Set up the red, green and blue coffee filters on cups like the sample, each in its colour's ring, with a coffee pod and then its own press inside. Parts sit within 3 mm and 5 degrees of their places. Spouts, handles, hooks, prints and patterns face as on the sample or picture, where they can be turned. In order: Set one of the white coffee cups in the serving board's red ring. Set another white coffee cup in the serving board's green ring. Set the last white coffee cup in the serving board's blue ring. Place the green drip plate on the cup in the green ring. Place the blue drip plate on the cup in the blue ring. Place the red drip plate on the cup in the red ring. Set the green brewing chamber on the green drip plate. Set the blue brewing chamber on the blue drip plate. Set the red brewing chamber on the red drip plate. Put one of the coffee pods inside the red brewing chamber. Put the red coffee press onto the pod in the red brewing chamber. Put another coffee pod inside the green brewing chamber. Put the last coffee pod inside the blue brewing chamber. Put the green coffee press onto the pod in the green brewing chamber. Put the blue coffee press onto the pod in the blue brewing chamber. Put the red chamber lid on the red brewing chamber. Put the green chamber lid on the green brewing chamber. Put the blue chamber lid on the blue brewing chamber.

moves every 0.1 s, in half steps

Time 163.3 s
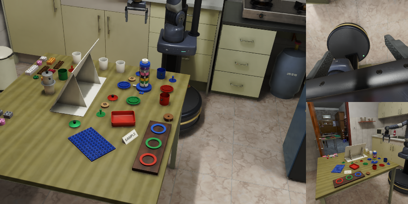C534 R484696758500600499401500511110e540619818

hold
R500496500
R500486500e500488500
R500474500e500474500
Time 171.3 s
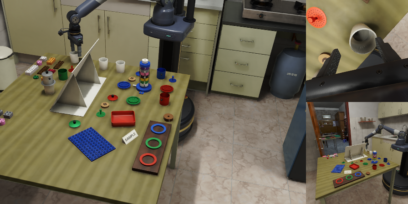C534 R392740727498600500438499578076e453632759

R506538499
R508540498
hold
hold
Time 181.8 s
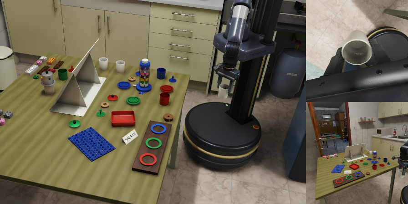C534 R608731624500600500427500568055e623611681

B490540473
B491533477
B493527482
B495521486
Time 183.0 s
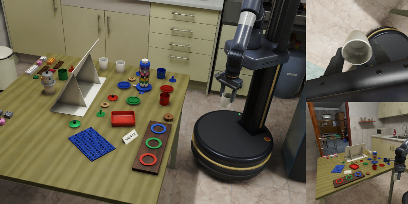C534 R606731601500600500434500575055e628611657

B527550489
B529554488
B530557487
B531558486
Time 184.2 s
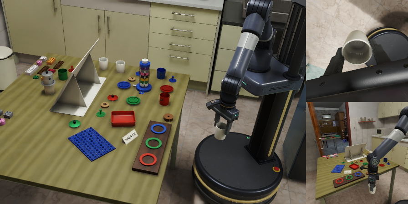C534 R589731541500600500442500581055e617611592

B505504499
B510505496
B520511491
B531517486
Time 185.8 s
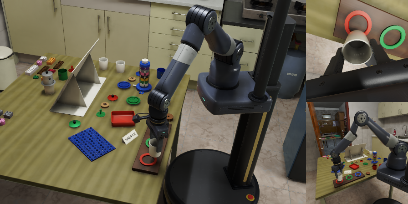C534 R516731509500600500459500591055e553611554

hold
hold
hold
hold
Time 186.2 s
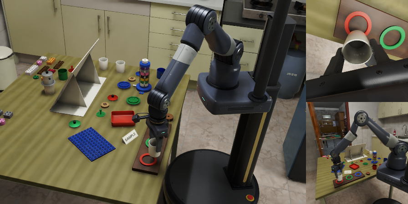C534 R515731509500600500459500591055e552611553

R484496501
R472496502
R472506502
R480516502
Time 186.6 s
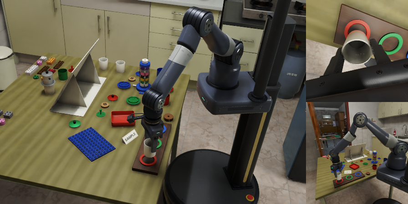C534 R511731509500600500459500591055e549613554

R488512503
hold
hold
hold
R502510502
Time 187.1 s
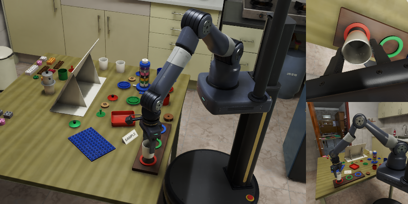C534 R509733509500600500459500591055e548614553

R502522502
R502526502
R500524502
R500522502
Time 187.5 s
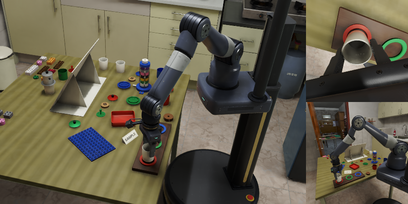C534 R509739509500600500459500591055e547618551

R500516502
R502506502
hold
hold
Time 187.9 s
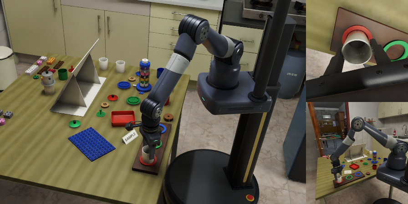C534 R509741509500600500459500591055e546619551

hold
R501498504500500500521
hold
R500498502
hold
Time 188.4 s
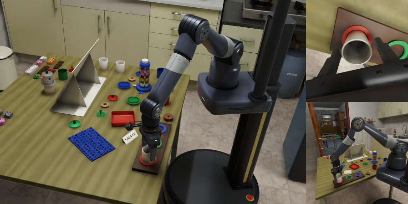C534 R509741509500600500459500591076e546619551

hold
hold
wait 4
R502488502
R502470502
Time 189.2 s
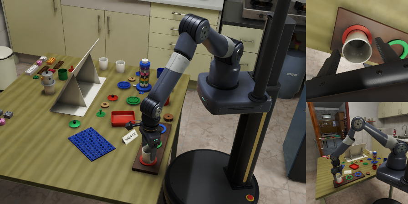C534 R509739509500600500459500591076e546619551

R500442502
R500414502498502502500
R500398502497504503500
R500392502499506504500
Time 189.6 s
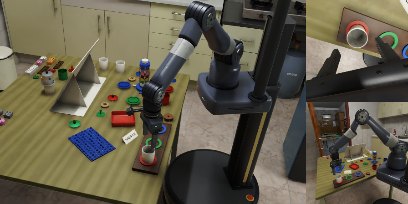C534 R509720509498600498461501592076e551608557

R497396513499506504500
R492400528499506504500
R485420554499506504500
R479450580499506504500
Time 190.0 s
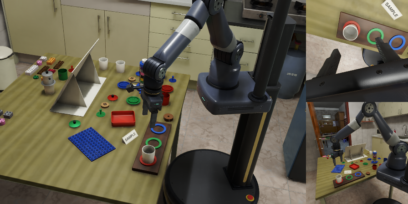C534 R507702515495600498465500594076e558596567

R474476598499506504500
R472490604497506505500
R472496604499506504500
R474498604499508504500
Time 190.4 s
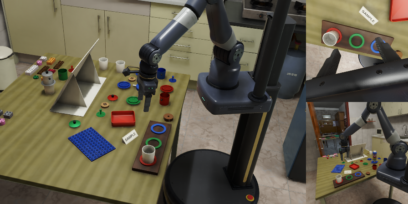C534 R501699537491600497469501595076e559590579

R472500606499508504500
R474500604499506506500
R472498604499506506500
R472498604499506504500
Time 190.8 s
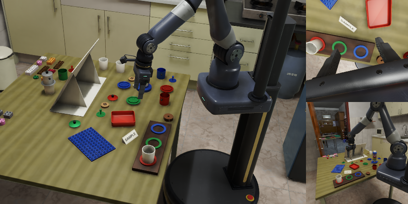C534 R494699563487599496475501597076e559586590

R472498604501506504500
R474498604501506506500
R472498604499506506500
R474500604499506504500
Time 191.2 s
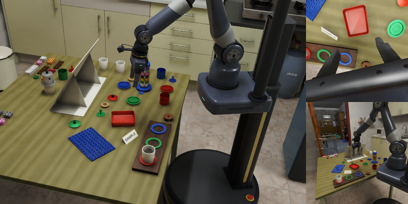C534 R487699586483598496479501598076e558585600

R472500604501506504500
R472498604501506506500
R472498604499508506500
R474498604499508506500
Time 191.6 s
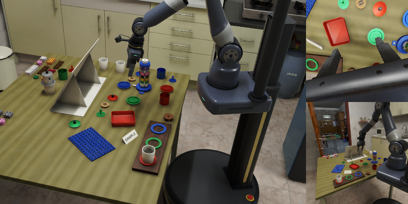C534 R481699609479598496484501599076e556585609

R473500602501506506500
R472500604501506506500
R474500604501506504500
R473498602499506504500
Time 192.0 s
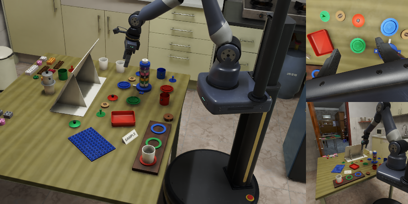C534 R474699631476597497488500599076e552588618

R473498602499506506500
R472498604501506506500
R471498603501508506500
R472500604501508504500
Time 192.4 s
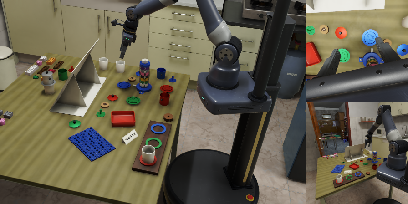C534 R468699654472596498494500600076e548593629

R474498604501506504500
R474498604501506506500
R474498604499506506500
R473498602499506506500
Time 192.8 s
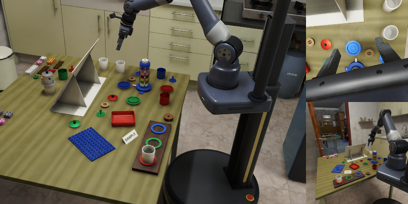C534 R462699678468595498498501600076e544600640

R468506599501506506500
R464516596501506506500
R459534585501508506500
R453552574501508506500
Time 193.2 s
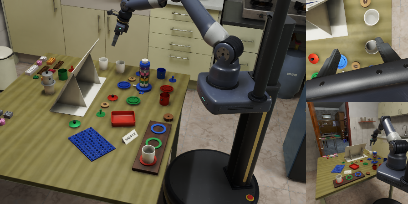C534 R453704698464593501503500600076e538613652

R447568557501506506500
R446578543501506506500
R446584534501508506500
R446582532501506506500
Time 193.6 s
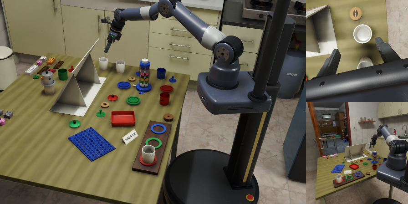C534 R441722708461592502508501600076e529635660

R453572527501506506500
R465554518
R479530509501502504500
R492510502
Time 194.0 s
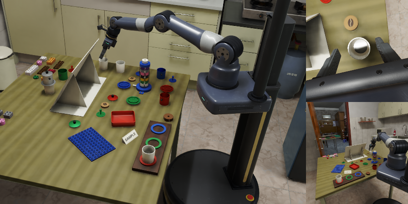C534 R434732712459591504510501600076e525656662

hold
hold
hold
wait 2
R503496495
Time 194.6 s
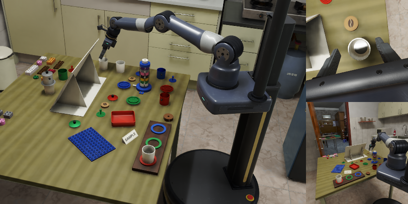C534 R434732712459591504510500600076e524656662

hold
hold
hold
R502516500
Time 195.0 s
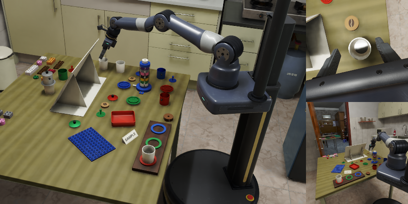C534 R434732711459591504510500600076e525655662

R500532500
R500542500
R502544500
R502536500
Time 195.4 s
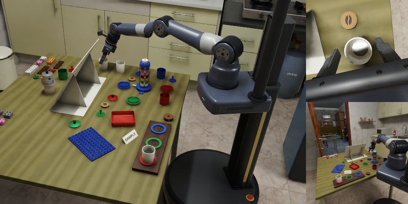C534 R434741711459591504510500600076e524663662

R502522500
R502510500
hold
hold
R502498498
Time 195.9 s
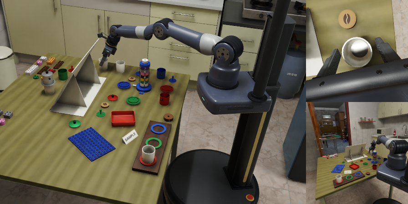C534 R434744712459591504510500600076e524666663

R502498498500500500477
hold
hold
hold
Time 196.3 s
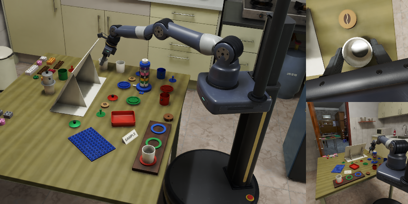C534 R434744711459591504510500600055e524666662

hold
hold
R502494500
R502478500
R503456497
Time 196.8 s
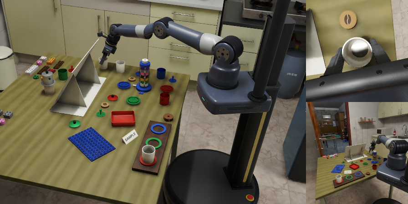C534 R434743712459591504510500600055e524665663

R518434488
R536422476500496500500
R551418462500494500500
R561424452
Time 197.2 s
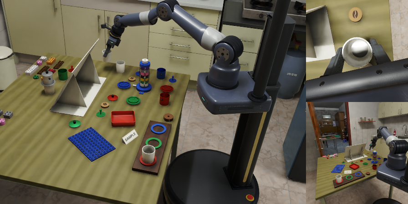C534 R442725706459591503507500600055e527640660

R563440433500496500500
R558456418500494500500
R551470407500494498500
R546478402500494498500
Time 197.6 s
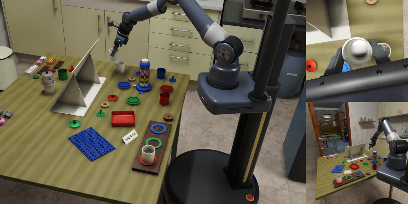C534 R454717687458591502504500600055e535616651

R541486399
R537488398500496498500
R537492396500494498500
R535494396498494500500
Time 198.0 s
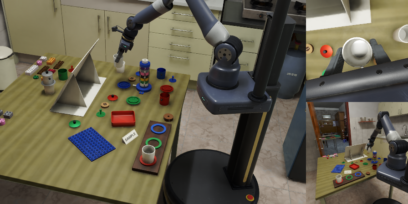C534 R462715665459591500500500600055e539603640

R533496397498496500500
R531496397500496500500
R530498395500494500500
R530498395
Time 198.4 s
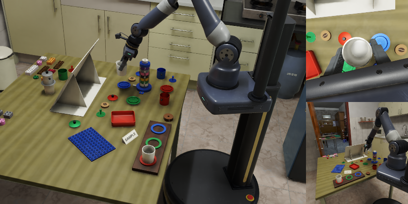C534 R469715642459591499497500600055e543596628

R529498397498496500500
R531500397500494500500
R532500395500494498500
R532500395
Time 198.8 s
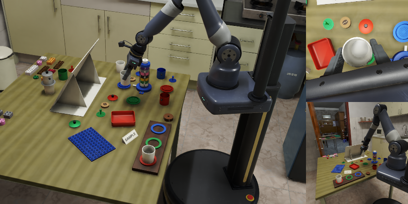C534 R474715621459591498494500600055e545592617

R533502397
R533504397
R533504401
R537506400
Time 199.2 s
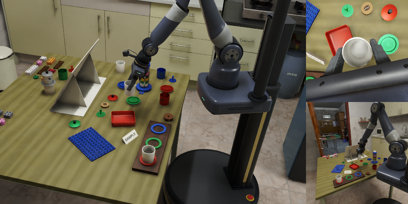C534 R482716596459591498493500600055e548590605

R539508399
R539508399
R542512401
R544516402
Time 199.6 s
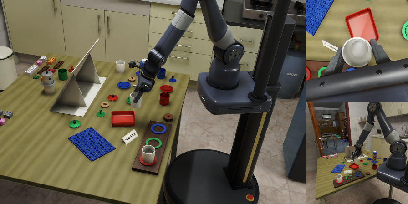C534 R490718577459591498493499600055e551590592

R547518406
R549522407
R550524409
R552526411
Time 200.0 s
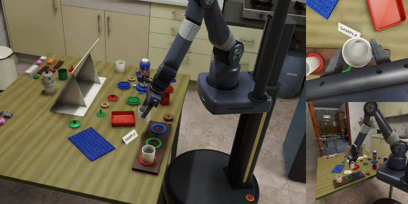C534 R502724553459591498494500600055e553593577

R553530413
R549534417
R537532437
R526528460
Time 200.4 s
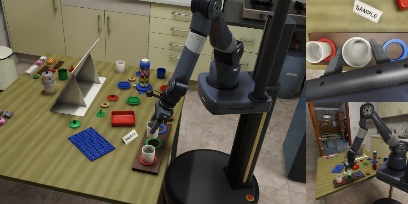C534 R511731536459591498494500600055e556599563

R514516481
R505504495
hold
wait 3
R501500504
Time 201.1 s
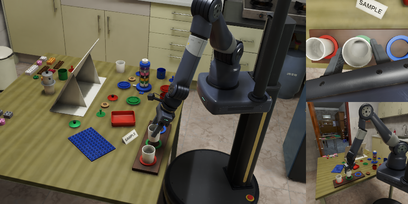C534 R512733535459591497494500600055e556601561

R499500506
hold
R501498504500500502500
hold
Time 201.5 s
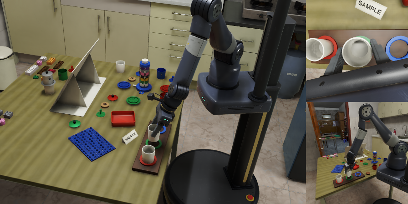C534 R512733535458591497494500600055e556601561

hold
R501510504
R503522503
R502526502
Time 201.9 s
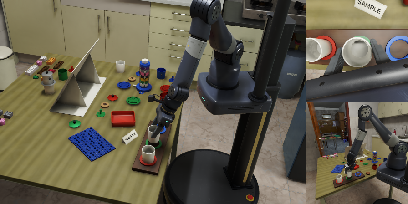C534 R512735535458591498494500600055e555603559

R502524500
R502520502
R500516502
hold
